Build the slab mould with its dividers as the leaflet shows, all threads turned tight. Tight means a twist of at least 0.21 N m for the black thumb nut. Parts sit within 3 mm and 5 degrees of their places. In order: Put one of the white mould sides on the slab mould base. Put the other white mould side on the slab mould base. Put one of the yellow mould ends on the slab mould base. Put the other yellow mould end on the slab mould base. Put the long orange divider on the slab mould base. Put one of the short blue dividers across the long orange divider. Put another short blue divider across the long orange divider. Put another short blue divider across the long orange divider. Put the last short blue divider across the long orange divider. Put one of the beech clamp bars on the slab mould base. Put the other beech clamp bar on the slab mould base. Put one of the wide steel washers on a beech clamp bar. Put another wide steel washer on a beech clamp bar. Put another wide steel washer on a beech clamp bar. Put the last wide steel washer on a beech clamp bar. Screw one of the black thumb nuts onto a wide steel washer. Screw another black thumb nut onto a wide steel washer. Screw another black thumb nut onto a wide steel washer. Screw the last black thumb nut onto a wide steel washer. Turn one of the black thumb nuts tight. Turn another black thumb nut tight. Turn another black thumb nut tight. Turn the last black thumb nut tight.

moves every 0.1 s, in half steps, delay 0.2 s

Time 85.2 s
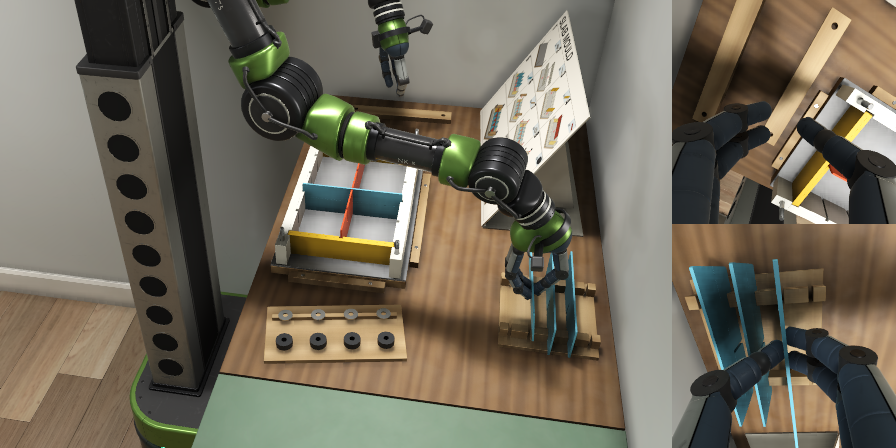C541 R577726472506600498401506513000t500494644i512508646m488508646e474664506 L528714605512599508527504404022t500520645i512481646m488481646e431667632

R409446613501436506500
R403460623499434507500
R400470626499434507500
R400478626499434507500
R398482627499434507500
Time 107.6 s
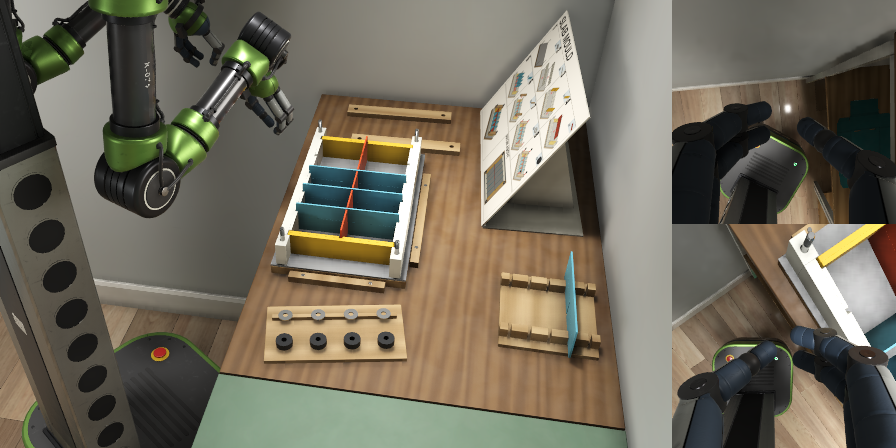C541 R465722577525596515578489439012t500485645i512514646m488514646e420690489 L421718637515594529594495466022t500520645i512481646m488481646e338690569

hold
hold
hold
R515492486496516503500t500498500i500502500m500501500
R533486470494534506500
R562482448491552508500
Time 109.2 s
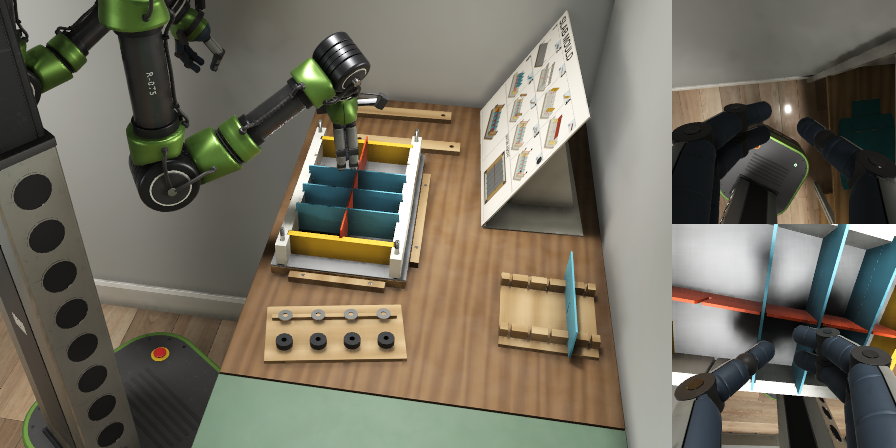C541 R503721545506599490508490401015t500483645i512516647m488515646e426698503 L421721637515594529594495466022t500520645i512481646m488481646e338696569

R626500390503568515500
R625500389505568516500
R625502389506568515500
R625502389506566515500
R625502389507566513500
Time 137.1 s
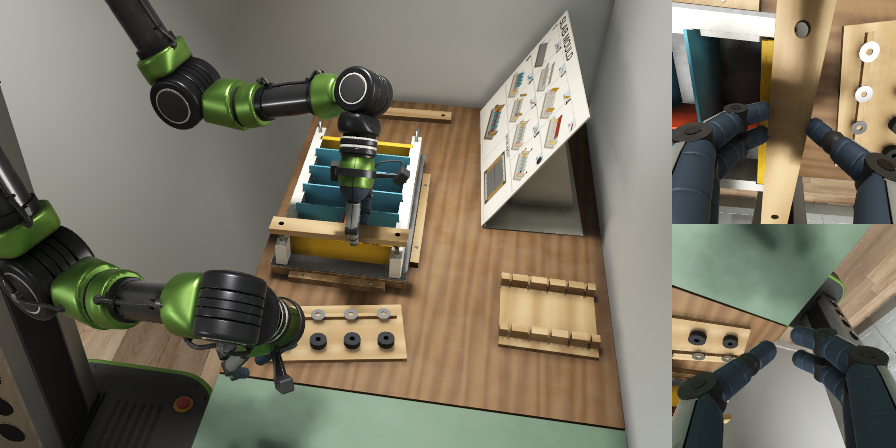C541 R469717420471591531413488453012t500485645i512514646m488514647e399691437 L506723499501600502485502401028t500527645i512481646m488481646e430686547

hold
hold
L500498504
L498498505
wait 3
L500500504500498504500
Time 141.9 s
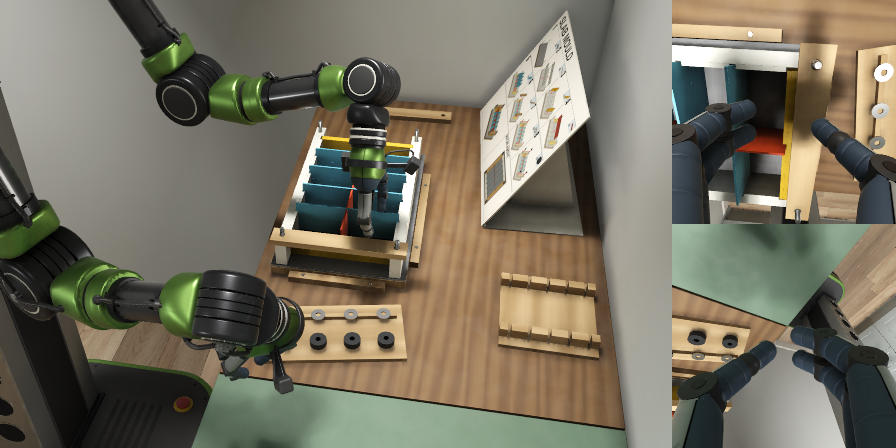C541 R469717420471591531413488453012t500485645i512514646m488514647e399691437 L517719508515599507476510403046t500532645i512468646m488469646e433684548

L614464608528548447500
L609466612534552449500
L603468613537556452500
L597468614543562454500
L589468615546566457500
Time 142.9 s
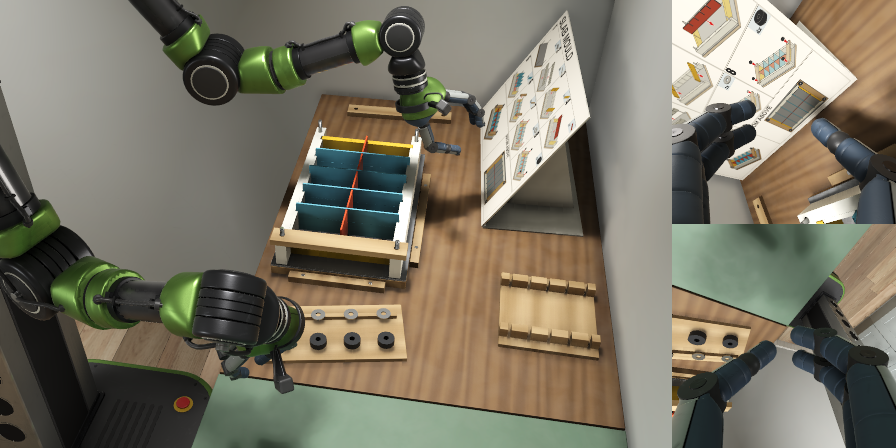C541 R469717420471591531413488453012t500485645i512514646m488514647e399691437 L557707550575565508443572460046t500532645i512468646m488469646e441680559

L515510608561578494500
L502520609562580500500
L490530611561580507500
L477540612560580514500
L463548614558578521500
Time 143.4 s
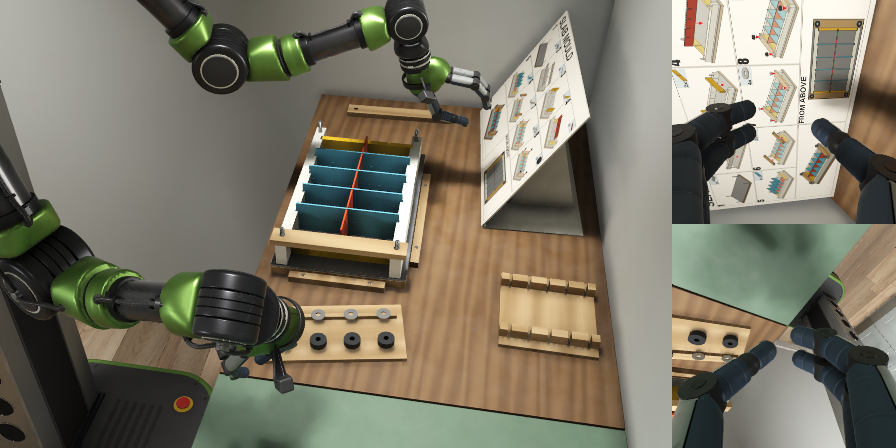C541 R469717420471591531413488453012t500485645i512514646m488514647e399691437 L562708572580560490444579524046t500532645i512468646m488469646e443679567

L452552615558576526500
L441556615554572530500
L433558617551570534500
L427558618549566539500
L420558618546564543500
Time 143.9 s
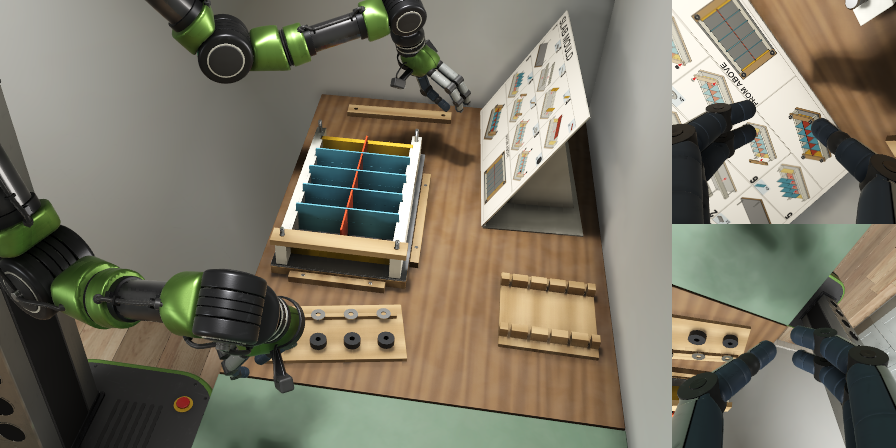C541 R469717420471591531413488453012t500485645i512514646m488514647e399691437 L553720597557579478464548580046t500532645i512468646m488469646e443678576

L416558618543560544500
L413558617539558546500
L413558616534554546500
L415556608532548545500
L424554593526540541500
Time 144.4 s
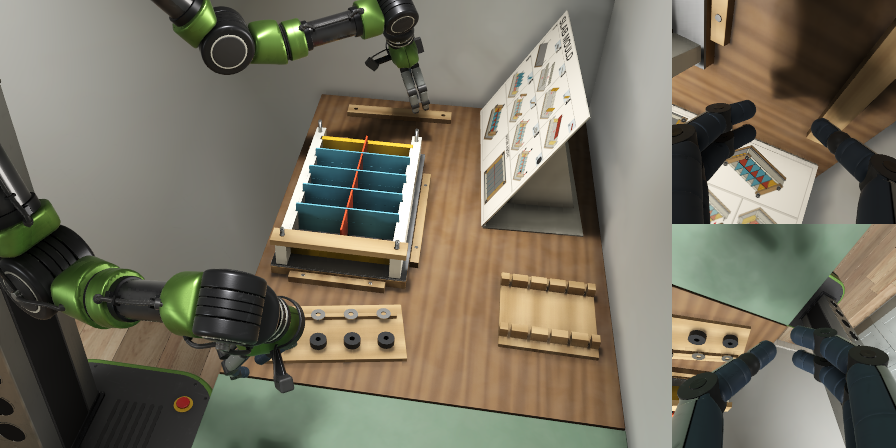C541 R469717420471591531413488453012t500485645i512514646m488514647e399691437 L538731618526595485490518598046t500532645i512468646m488469646e442678582

L437550573521532532500
L459534545514520520500
L478518524507510510500
hold
hold
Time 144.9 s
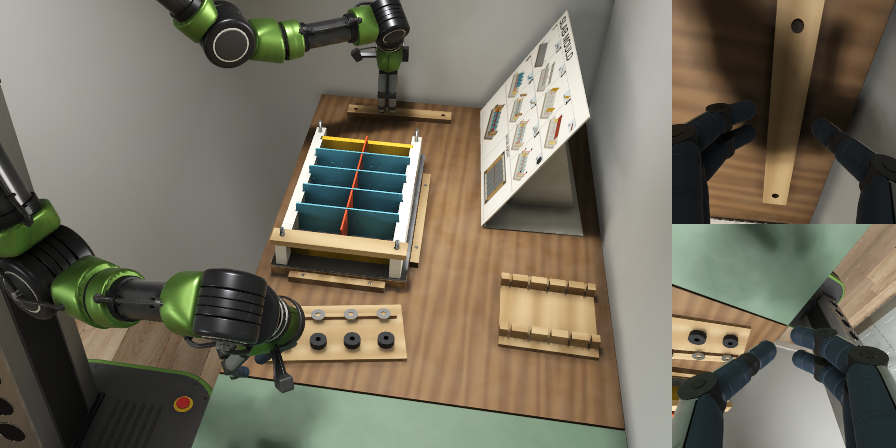C541 R469716421471591531413488453012t500485645i512514646m488514647e399691437 L524742635500600497513503599046t500532645i512468646m488469646e442677586

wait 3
L498496496
hold
hold
L497498497
hold
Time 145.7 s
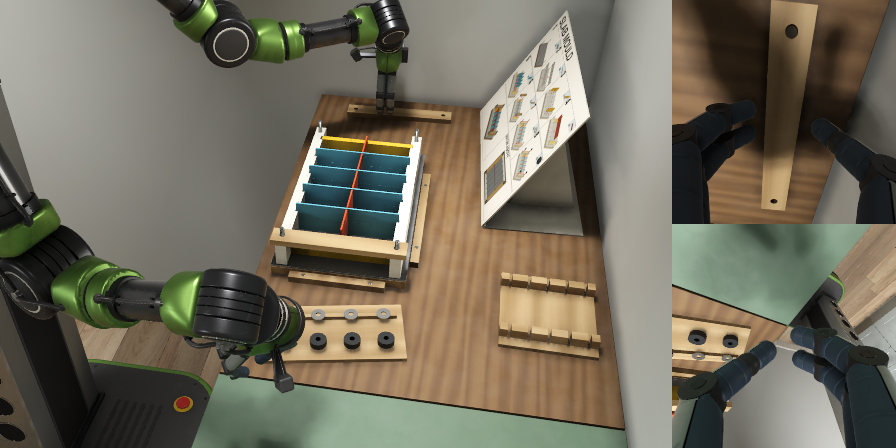C541 R469717420471591531413488453012t500485645i512514646m488514647e399691437 L524742635500600498513502599046t500532645i512468646m488469646e442677586

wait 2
L499512498
L500526496
L500534496
L498532496
L497522499
hold
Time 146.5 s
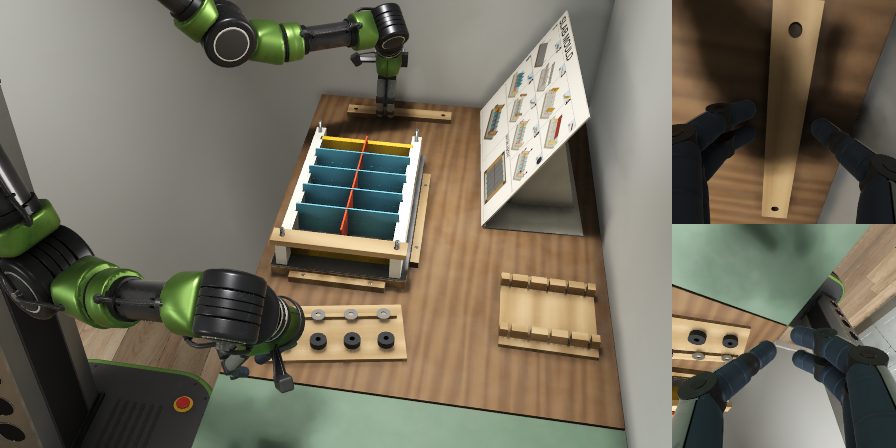C541 R469717420471591531413488453012t500485645i512514646m488514647e399691437 L524745634500600497513503599046t500532645i512468646m488469646e442676586

hold
L497504499500502500500
Lt500501501
hold
hold
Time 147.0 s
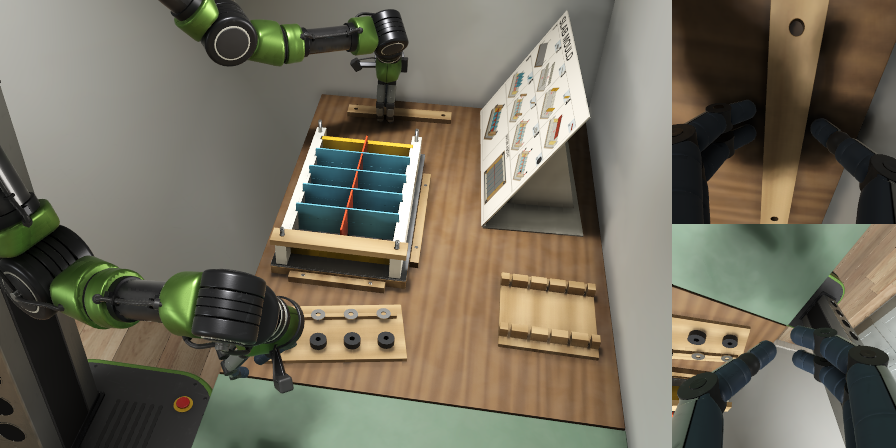C541 R469717420471591531413488453012t500485645i512514646m488514647e399691437 L524748634500600498513502599046t500532645i512468646m488469646e443676586

Lt500496500i500504500m500505500
L497504499498500501500t500495500
Li500504500
Lt500495500i500504500m500505500
Lt500495500i500504500m500505500
L496504495i500504500
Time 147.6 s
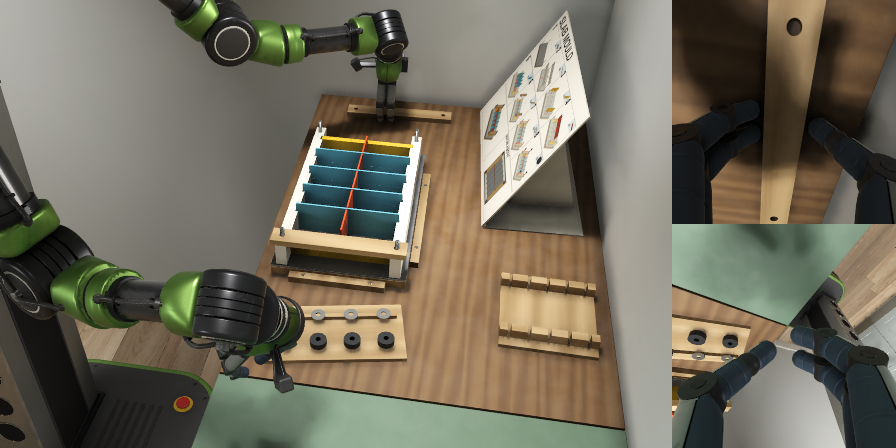C541 R469717420471591531413488453012t500485645i512514646m488514647e400691437 L525747635500600499513501599039t500529645i512472646m488473646e443676586

Lt500495500i500504500m500505500
Lt500495500i500504500m500505500
Lt500499500i500504500m500501500
Li500504501m500499500
Li500499500m500501499
Lt500492498i500504499m500507498
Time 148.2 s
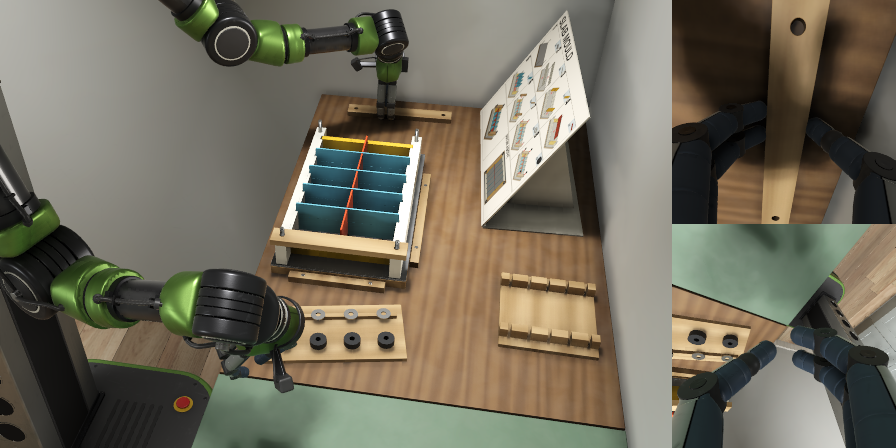C541 R469716420471591531413488453012t500485645i512514646m488514647e400691437 L525747634500600499513501599032t500527646i512478647m488478647e443676586

Lt500485496i500508497m500512497
Lt500480494i500512496m500514496
L497494497t500482494
L497478497i500512496
L495454494
L493430490m500514496
L486412475m500514495
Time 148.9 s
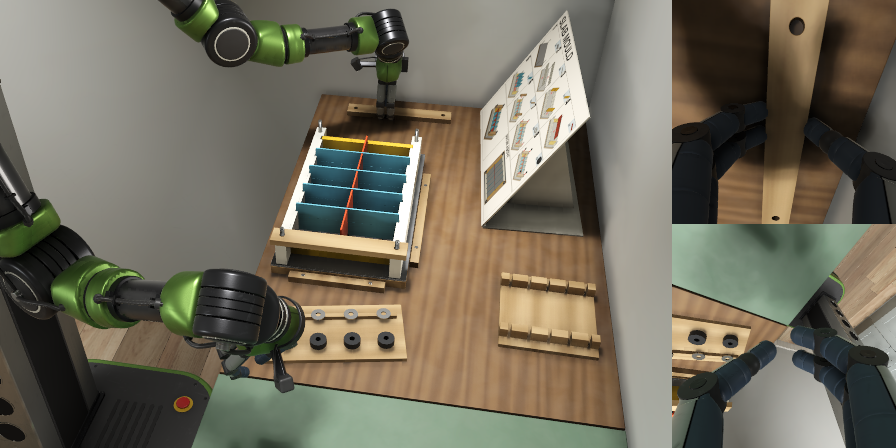C541 R470717420471591531413488453012t500485645i512514646m488514647e399691437 L524745634499600498513502599028t500525645i512479646m488479647e442677586

L476402454
L465400426500502500500
L453406394
L444422370
L436442353500502500500
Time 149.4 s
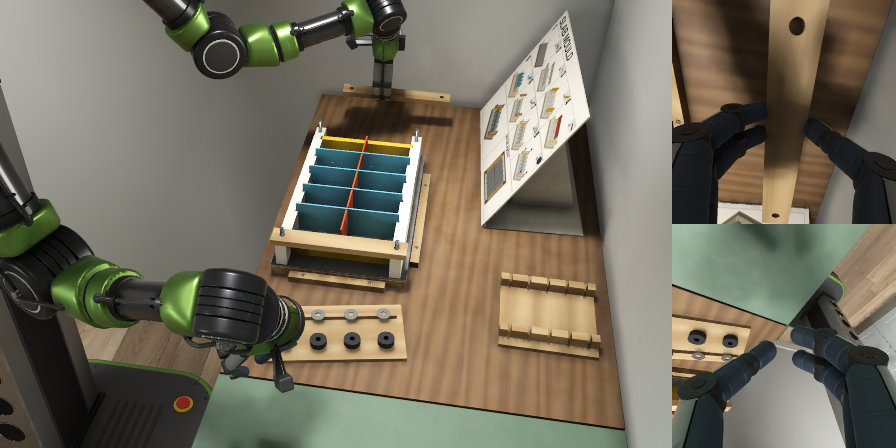C541 R469716421471591531413488453012t500485645i512514646m488514647e399691437 L521729626500600498514502599028t500525645i512479646m488479647e438681582

L436464353
L438484361498502501500
L448502383
L458518409499502503500
L471524438
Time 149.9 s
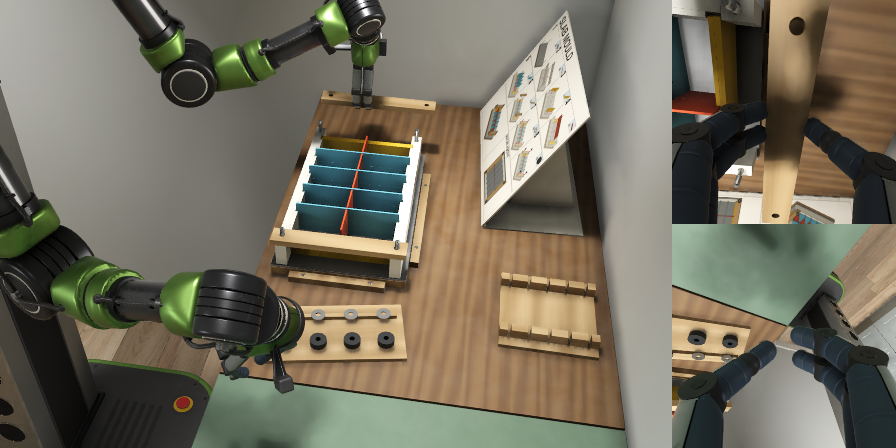C541 R469717420471591531413488453012t500485645i512514646m488514647e399691437 L508720596500600499515501599028t500525645i512479646m488479647e424690569

L482518466
hold
hold
L497500499
hold
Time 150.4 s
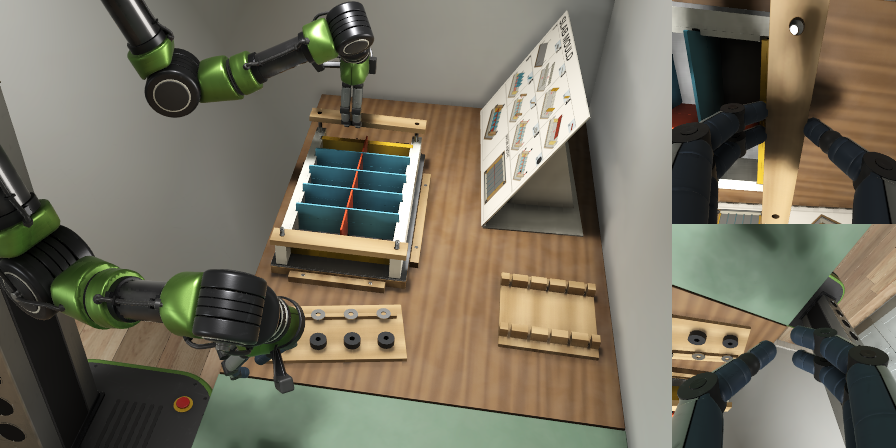C541 R469717420471591531413488453012t500485645i512514646m488514647e400691437 L505723589499600499516502599028t500525645i512479646m488479647e420692566

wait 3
L498500501
hold
hold
L500498500497502497500
L500500500494502496500
L501504502
L500512500497500497500
L498516501
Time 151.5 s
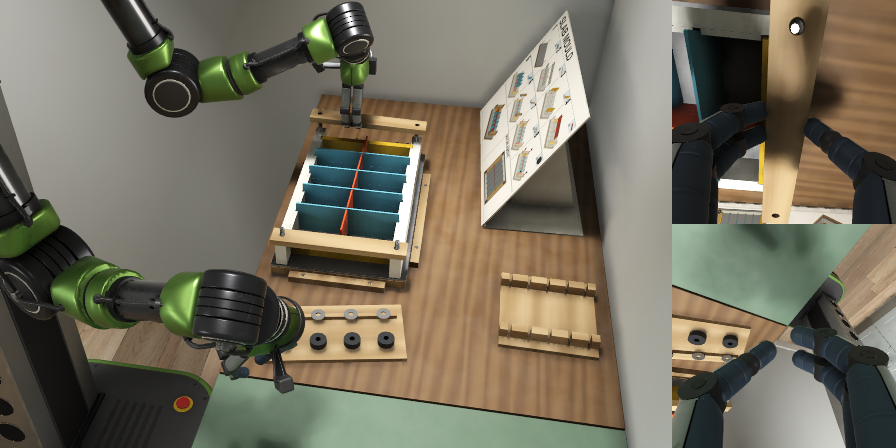C541 R469717420471591531413488453012t500485645i512514646m488514647e399691437 L505723588500600497516503599028t500525645i512479646m488479647e419692567

L498520501t500484496m500515495
L498522501
L498524501
L498518501
hold
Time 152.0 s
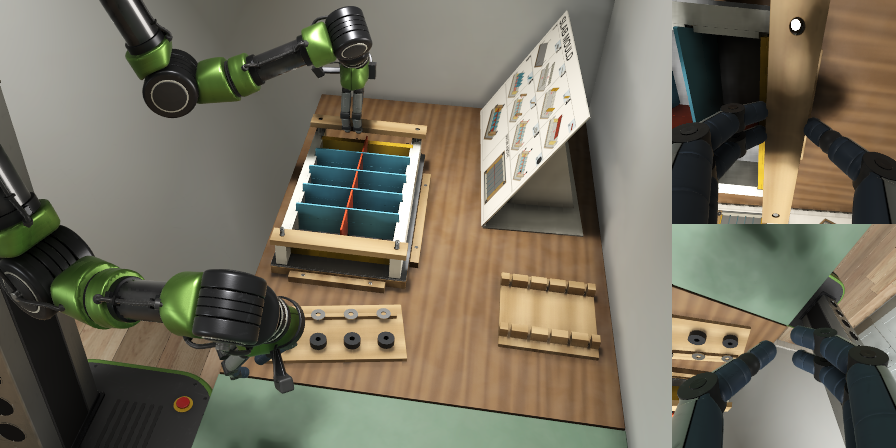C541 R469717420471591531413488453012t500485645i512514646m488514647e399691437 L505727588501600496516504599028t500525645i512479646m488479647e418692567

hold
hold
hold
L497506499
L497512499
L497512499
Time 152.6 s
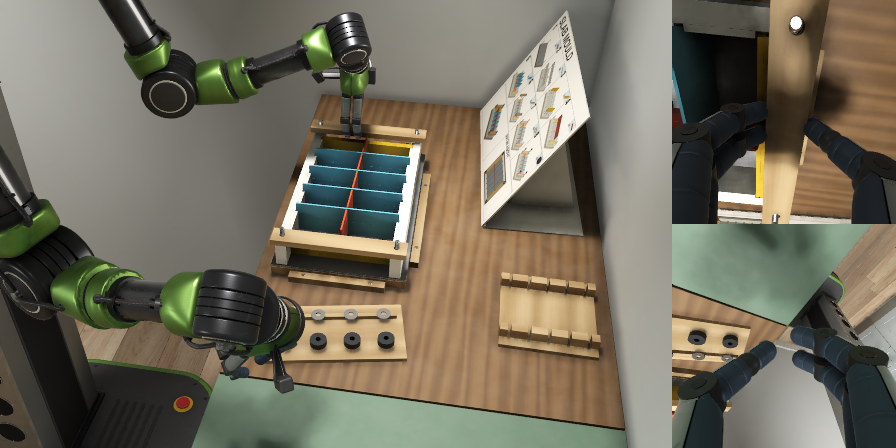C541 R469717420471591531413488453012t500485645i512514646m488514647e399691437 L505729588501600496516504599028t500525645i512479646m488479647e418692567

hold
hold
Ri500501500m500501500
Rt500491503i500509503m500509503
Rt500473506i500527506m500528506
Rt500453503i500542503m500545503
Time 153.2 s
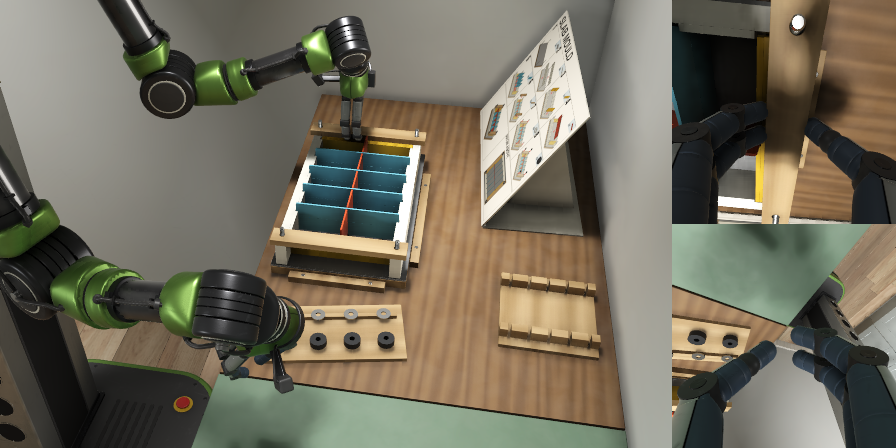C541 R469717420471591531413488453013t500485645i512515646m488514647e399691437 L505731588501600496516504599028t500525645i512479646m488479647e417693567

Rt500451499i500550498m500546499
Rt500466496i500538495m500536495
Rt500481495m500521495
Rt500492497
hold
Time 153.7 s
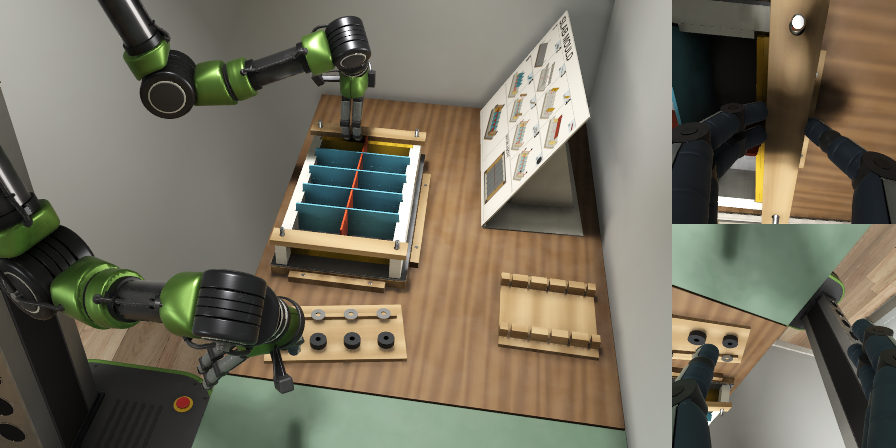C541 R469717420471591531413488453124t500429647i512571648m488570648e400691437 L505731588501600496516504599028t500525645i512479646m488479647e417693567

Rt500502499i500497499m500498499 L498502501t500488497i500510497m500511497
R499494507499500498500t500511499i500489499m500489499 Lt500496499i500503499m500504499
R500492513496500495500t500511500 Lt500501500i500499500m500499500
R501492522495502494500t500511500i500489500m500489500 Lt500502500i500498500m500498500
R501496530492502493500t500511500i500489500m500488500 L498500501t500503500i500497500m500497500
R502502537494502492500t500511500i500488500m500488500 L498488501t500504500i500496500m500496500
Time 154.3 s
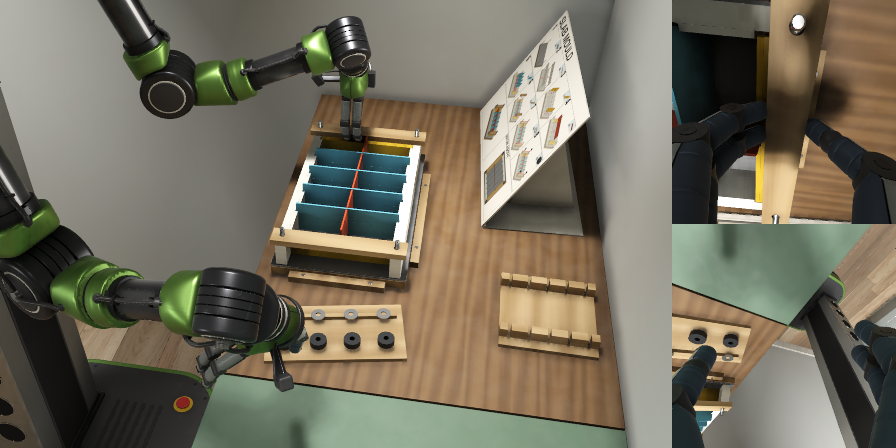C541 R470716421473591530412489453110t500436646i512563647m488563647e399692438 L505731588501600496516504599031t500526645i512478646m488478647e417693567

R503508540492502493500t500511500i500489500m500488500 L498476501t500506500i500492500m500491500
R504512542494502492500t500511500i500488499m500488498 L498462501t500503500i500494500m500493500
R503516545492502493500t500511496i500488494m500488493 L498458501m500496500
R503518549491502491500t500511492i500488490m500488488 L498466501
R505520553491502491500t500512486i500487485m500488486
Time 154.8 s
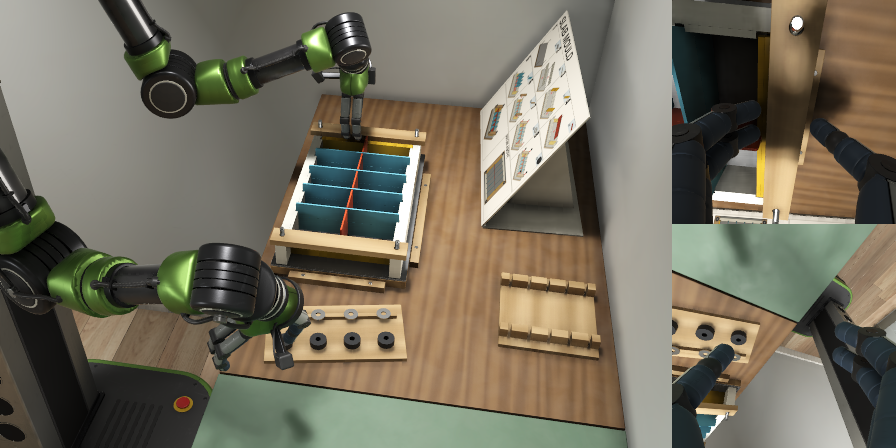C541 R471717428477594526411491455081t500450646i512549647m488548646e395693442 L505728588501600496516504599043t500532645i512471646m488471647e418692567

R506522555491502491500t500512487i500489489m500489490
R506524555491504491500t500511491i500489493m500489495
R506526555491504491500t500511496i500490498m500490498
R504528556491502491500t500510498i500489499m500494499
R504526556492502488500t500506500i500495500m500494500
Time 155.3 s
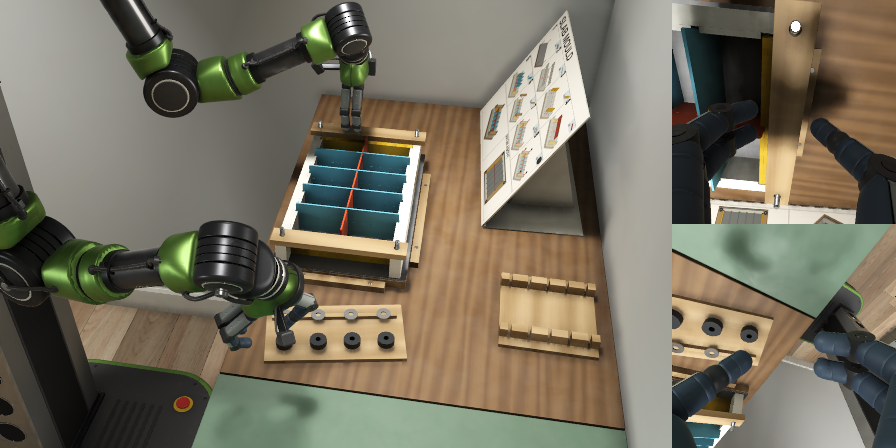C541 R472721438483596520410494456044t500468631i512529631m488529631e390695448 L505724588501600496516504599044t500532645i512470646m488470647e419692567

R503528554492502488500t500505500i500495500m500495500
R505528553491502491500t500502499i500499499m500498499
R505530553491502491500t500507496i500494498m500495498
R507530552491502491500t500503498i500498499m500498499
R505532553491502491500t500506498i500496499m500496499
